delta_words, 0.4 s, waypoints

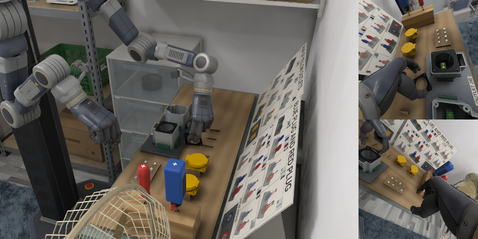R -212 569 747, 0 100 0, 95 0 -32, 26, tips 15 18 124, 15 75 125, 6 43 74, -10 41 66, -21 39 60. L 32 682 949, -23 97 10, -11 -13 99, 58, tips 15 -11 124, 24 -83 125, 6 -84 125, -10 -40 66, -22 -39 59. Base. Camera 743, -1 55 83, 100 1 0

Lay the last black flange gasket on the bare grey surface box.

R right 0 open 1t500500500i500500500m500500500r500500500l500500500 L right 12 down 11 away 6 tipnear 7 cw 12 tipright 4 open 20t500510500i500490500m500490500r500500499l500500500 B500500500
